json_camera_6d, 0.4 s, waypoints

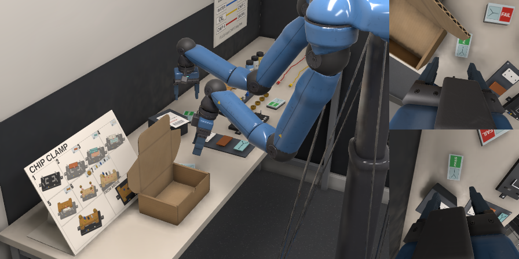R -33 -139 2363, -1 79 61, 99 -6 9, 72. L 10 58 2040, -27 85 44, 4 -45 89, 72. Base. Camera 1160, -1 -87 -48
{"right": {"position": [-0.033, -0.139, 2.363], "rotation": [-0.107, -0.609, 0.786, 0.994, -0.061, 0.089], "gripper": 0.072}, "left": {"position": [0.010, 0.058, 2.040], "rotation": [-0.963, -0.254, -0.091, 0.035, -0.453, 0.891], "gripper": 0.072}, "base": [0.000, 0.000, 0.000]}

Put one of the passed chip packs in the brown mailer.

{"right": {"position": [-0.029, -0.089, 2.446], "rotation": [0.203, -0.618, 0.760, 0.978, 0.092, -0.186], "gripper": 0.072}, "left": {"position": [-0.010, 0.098, 2.095], "rotation": [-0.948, -0.288, -0.137, 0.020, -0.482, 0.876], "gripper": 0.072}, "base": [0.000, 0.000, 0.000]}
